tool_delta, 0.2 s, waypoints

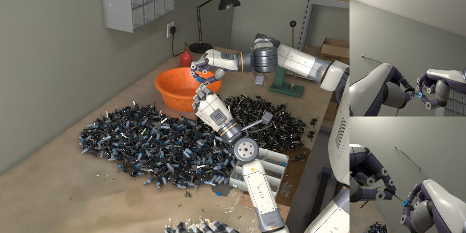R 67 488 983, -70 70 15, -72 -69 -11, 1, tips 18 35 106, 19 57 107, 7 45 63, -10 43 56, -22 42 51. L 86 485 917, -32 -10 94, 58 77 28, 0, tips 16 -38 124, 17 -52 125, 6 -45 63, -10 -43 56, -22 -42 50. Base. Camera 908, 0 54 84, 100 -1 0

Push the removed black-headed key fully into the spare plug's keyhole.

R500500500500500500499t501507497i501494497m500500500r501500500l501499501 Lt506474488i504526486m500500500r500501500l500500500
